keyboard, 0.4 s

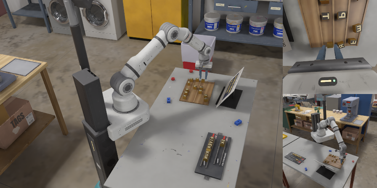R 339 1191 1688, 1 100 0, -95 1 32, 27. Base. Camera 1244, -5 61 79, 100 9 0

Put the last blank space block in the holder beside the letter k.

> f15
